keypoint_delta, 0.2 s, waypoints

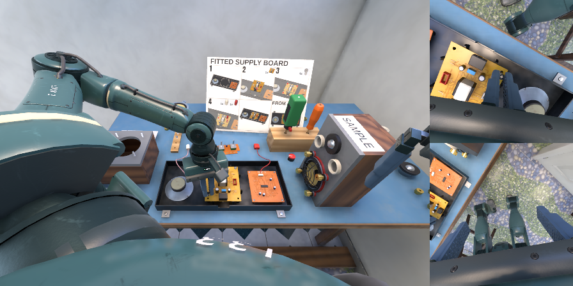R 275 217 108, 0 100 0, 77 0 -64, 110. L -20 462 270, 5 98 -19, -97 0 -26, 8. Base. Head 40 45. Camera 523, 0 70 71, 100 0 0

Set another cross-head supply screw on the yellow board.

L499509499508500502492500498 B500500500
